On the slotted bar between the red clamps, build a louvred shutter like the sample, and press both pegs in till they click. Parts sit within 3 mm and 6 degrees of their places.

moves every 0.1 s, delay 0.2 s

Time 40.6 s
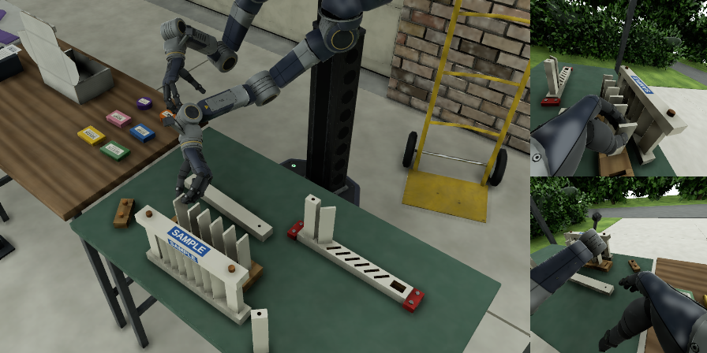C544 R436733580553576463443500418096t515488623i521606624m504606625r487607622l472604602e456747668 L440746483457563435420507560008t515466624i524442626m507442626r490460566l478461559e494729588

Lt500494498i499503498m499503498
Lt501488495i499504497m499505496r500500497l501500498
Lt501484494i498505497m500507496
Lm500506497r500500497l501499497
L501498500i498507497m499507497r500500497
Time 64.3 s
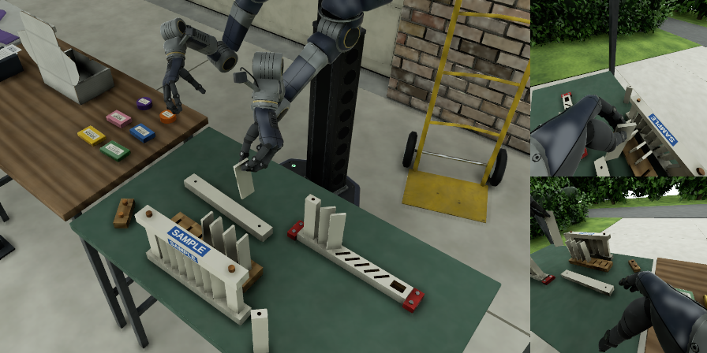C544 R436733580553576463443500418096t515488623i521606624m504606625r487607622l472604602e456747668 L487702466443578473441485580002t515462624i523445625m506445626r490458556l478458551e501720550

L542522475500508503500
L543524477500508503500e527507483
L543524479499508503500e529508484
L544524482497508503500
L545525488496508503500
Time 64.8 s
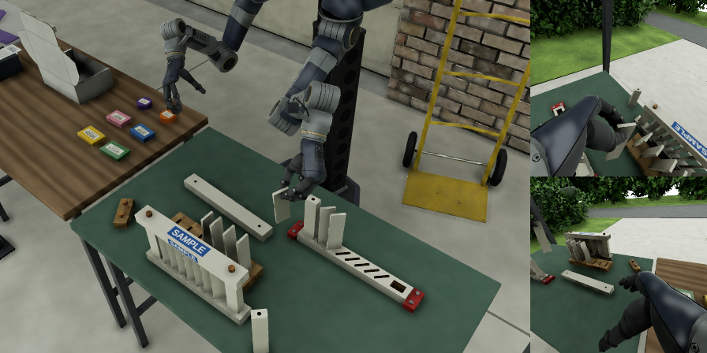C544 R436733579553576463443500418096t515488623i521606624m504606625r487607622l472604602e456747668 L510713452436575484456481588002t515462624i523445625m506445626r490458556l478458551e514722539

L546525494494509503500
L546526501492509504500
L545526510490509504500
L541523518489509504500
L534518523489508503500
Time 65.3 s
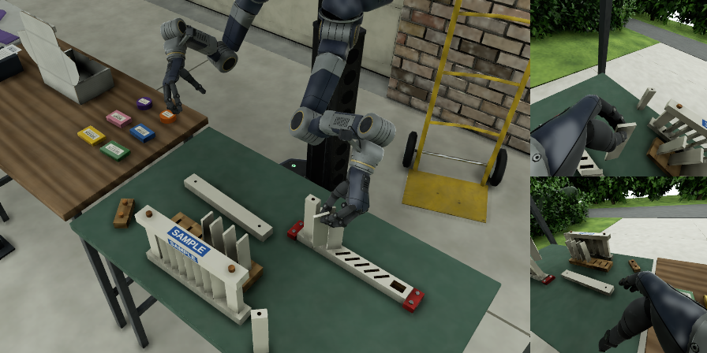C544 R436733579553577463443500418096t515488623i521606624m504606625r487607622l472604602e456747668 L534727446429570489472486595002t515462624i523445625m506445626r490458556l478458551e529727535

L525514524491506503500
L517510520493504502500
L510505514495502501500
hold
hold
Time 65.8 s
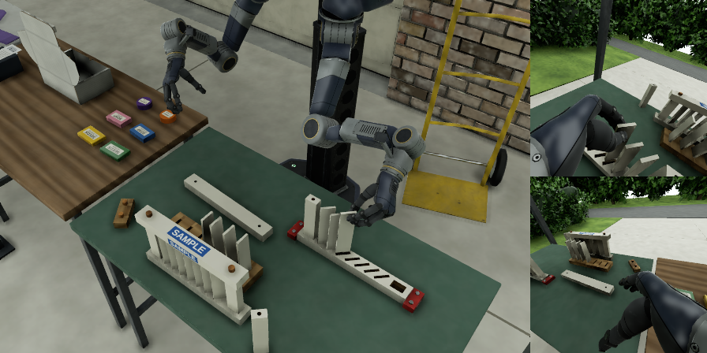C544 R437733579553577463443500418096t515488623i521606624m504606625r487607622l472604602e456747668 L550737457424563487485503599002t515462624i523445625m506445626r490458556l478458551e537736540

hold
L500499501
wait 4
L500499502
hold
L500499502
hold
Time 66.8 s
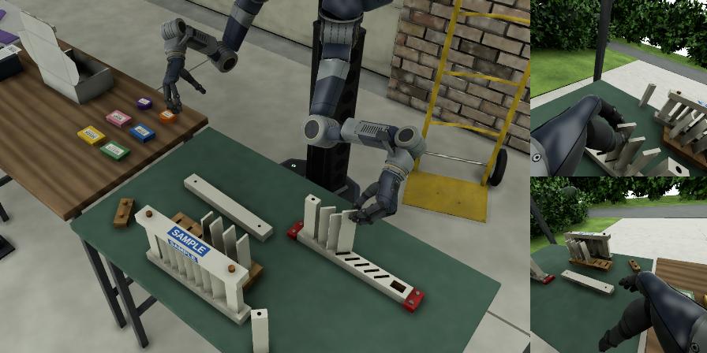C544 R436733579553577463443500418096t515488623i521606624m504606625r487607622l472604602e456747668 L551738458424563486485504599002t515462624i523445625m506445626r490458556l478458551e538737541

hold
L498502501500502500500
L497504501
L498505501499501500500
L499505502
L500504502
L500505501
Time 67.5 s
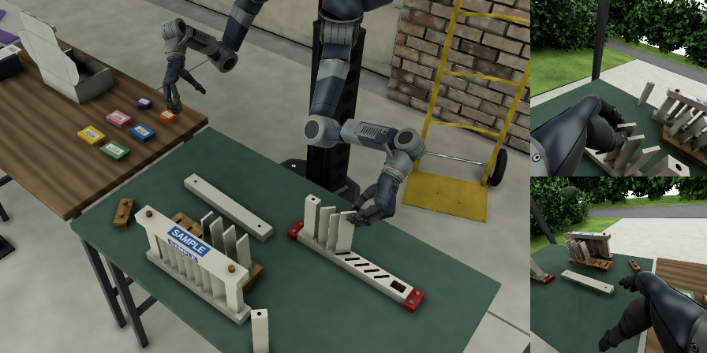C544 R436733579553577463443500418096t515488623i521606624m504606625r487607622l472604602e456747668 L550740458423563487487505599002t515462624i523445625m506445626r490458556l478458551e538737542

L500506501
L500507502
L501507502
L501506501
hold
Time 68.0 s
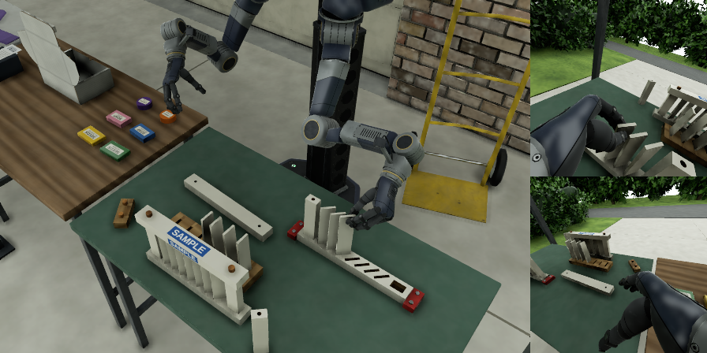C544 R436733579553577463443500418096t515488623i521606624m504606625r487607622l472604602e456747668 L550743458423563487487505599002t515462624i523445625m506445626r490458556l478458551e538739543

hold
hold
hold
hold
hold
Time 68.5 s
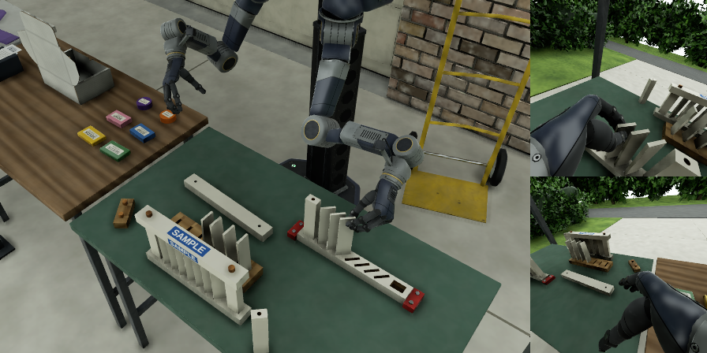C544 R436733579553577463443500418096t515488623i521606624m504606625r487607622l472604602e456747668 L550745458423563487487505599002t515462624i523445625m506445626r490458556l478458551e538739544

Lt502487495i499506498r500499500
Lt501494498i500503499m500503498
Lt500501500i500499500m500499500r500501500
Lt500502500i500498500m500498500r500501500
Lt500503500i500497500m500497500
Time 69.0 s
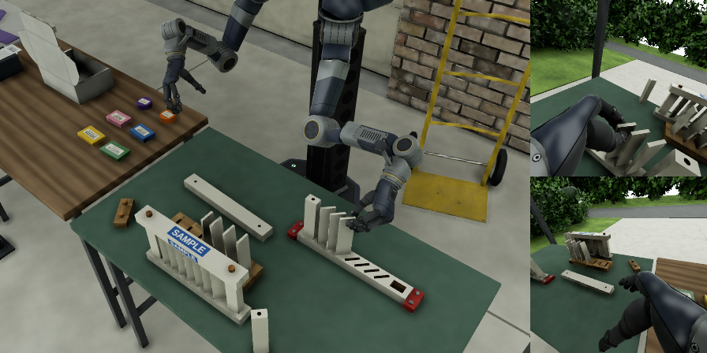C544 R436733579553577463443500418096t515488623i521606624m504606625r487607622l472604602e456747668 L550745458423563487487505599003t515463624i524445626m506445626r490458556l478458551e538739544

Li500498500
hold
L501499501t500499500i500499500m500499500r500501502l501502503
L503499502t500499500r500501506l500501503
L503499502r500501505l501502506
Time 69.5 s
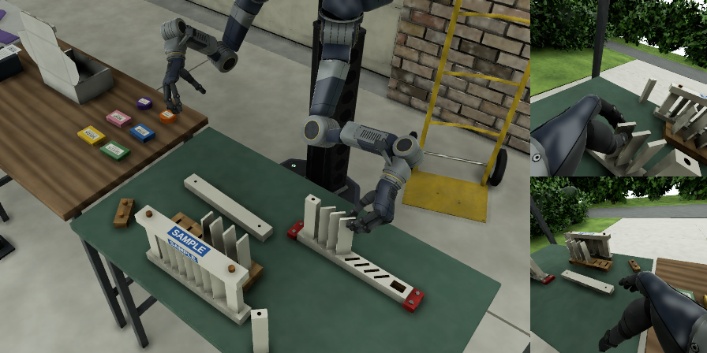C544 R436733579553577463443500418096t515488623i521606624m504606625r487607622l472604602e456747668 L550745458423563487487505599009t515466624i524442626m506442625r490459556l478458551e538739544

Ll500500504
Lr500500505l500501502
Ll500500502
Lt500501500i500499500m500499500
Lt500507500i500493500m500493500
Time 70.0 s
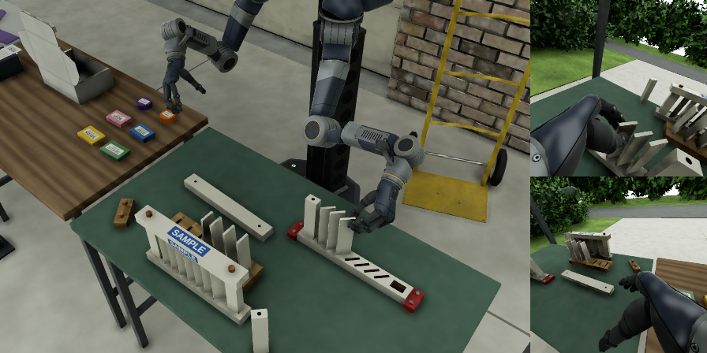C544 R436733579553577463443500418096t515488623i521606624m504606625r487607622l472604602e456747668 L551745458423563487487505599009t515465624i524441626m506441625r490460562l478460557e538739544

Lr500500501l501500501
Li500495500m500495500
Lt500502500
Ll500501501
L501498501
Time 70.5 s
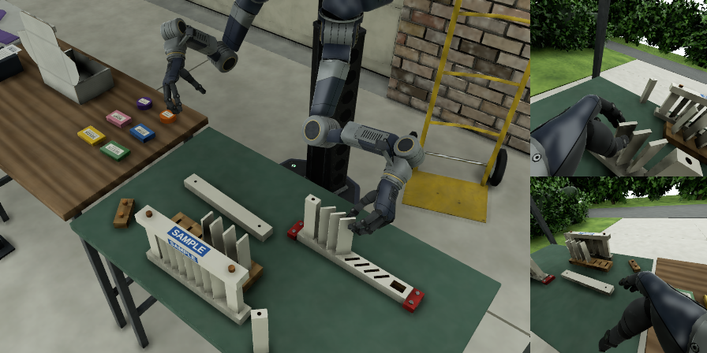C544 R436733579553577463443500418096t515488623i521606624m504606625r487607622l472604602e456747668 L551745458423563487487505599021t515471624i524435626m506435625r490460566l478460558e538739544

L505493502
L511485502
L514478502
L512473502
L502475503
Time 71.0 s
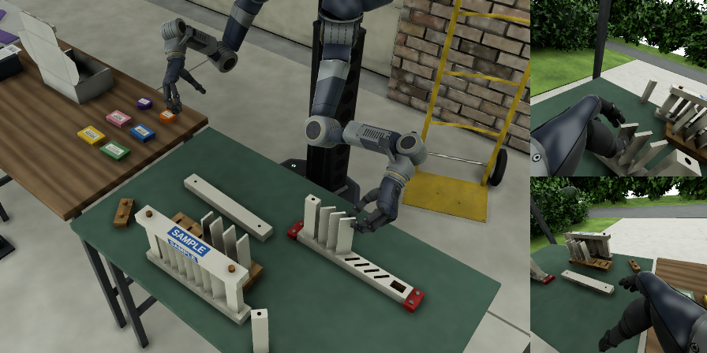C544 R436733579553577463443500418096t515488623i521606624m504606625r487607622l472604602e456747668 L553742458423563487487505599022t515472624i524435626m506435625r490460566l478461559e539738542

L490481503500499500500
L474489503500497500500e480502509
L462495504500494500500e472509520
L453499506500493500500e469514530
L448500507500492500500
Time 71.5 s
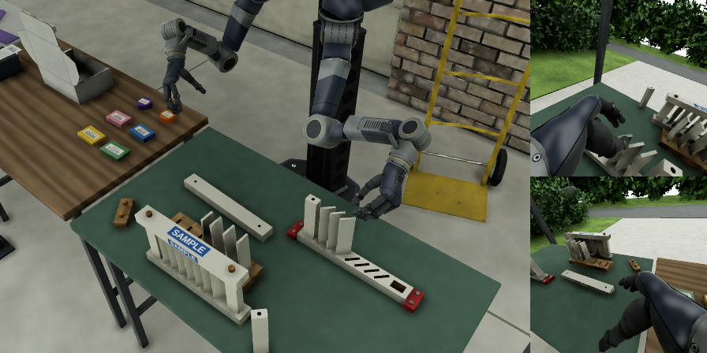C544 R437733579553577463443500418096t515488623i521606624m504606625r487607622l472604602e456747668 L551732459424563485485505599022t515472624i524435626m506435625r490460566l478461559e537735540

L446499508499491500500
L446499509499490500500
L446499510500488500500
L446499511500487500500
L446499512499485500500
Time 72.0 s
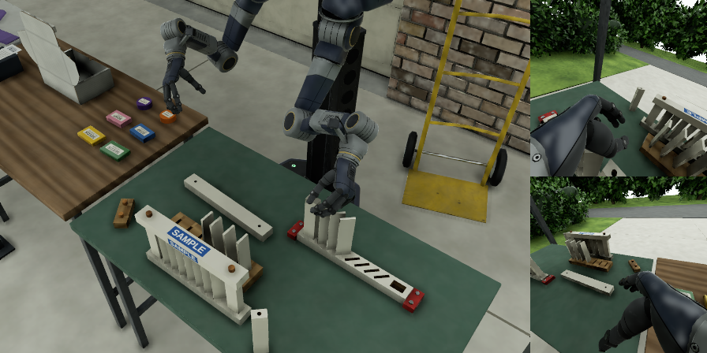C544 R436733579553577463443500418096t515488623i521606624m504606625r487607622l472604602e456747668 L523732462427563473469505595022t515472624i524435626m506435625r490460566l478461559e523743559

L446500514499484500500
L446501515499483500500
L446503514500483500500
L446505513500484500500
L447508512500484500500
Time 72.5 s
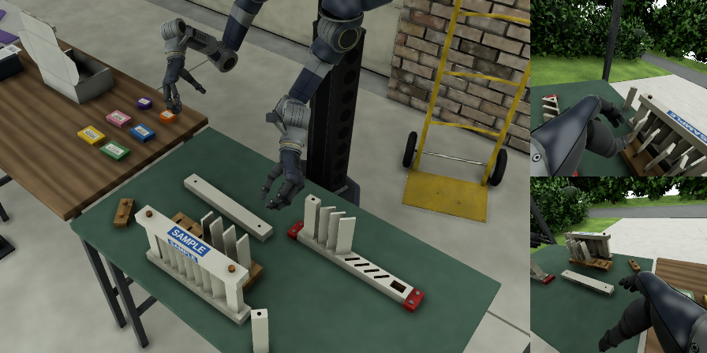C544 R436733580553577463443500418096t515488623i521606624m504606625r487607622l472604602e456747668 L494732467438563453444507583022t515472624i524435626m506435625r490460566l478461559e514745580

L451510511499486500500
L456510509499488500500
L467509507499490500500
L478506505499493500500
L489503502
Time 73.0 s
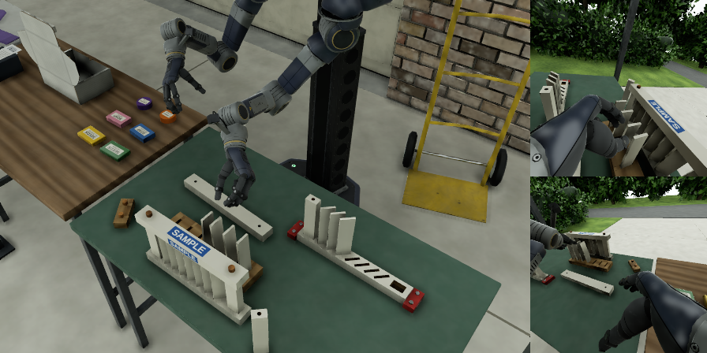C544 R436733580553576463443500418096t515488623i521606624m504606625r487607622l472604602e456747668 L466737473453563438424507565022t515472624i524435626m506435625r490460566l478461559e503738587

L497501500500499500500
L501500500
hold
hold
hold
hold
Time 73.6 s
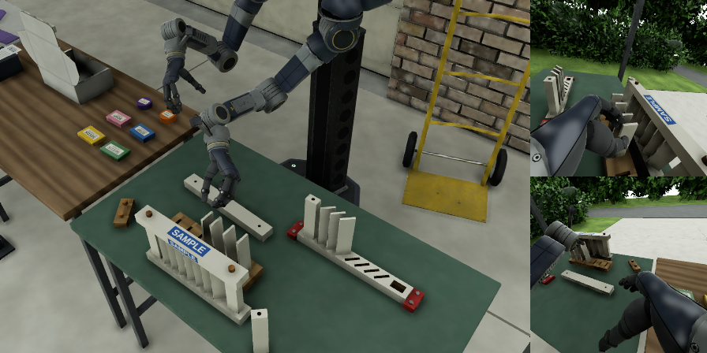C544 R436733580553576463443500418096t515488623i521606624m504606625r487607622l472604602e456747668 L460739474457562434420508560022t515472624i524435626m506435625r490460566l478461559e500735587

L502500500
hold
L502500500
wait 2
L504501497502500502500t500501500i500499500m500499500
L506502493504499505500
L506503491504499505500
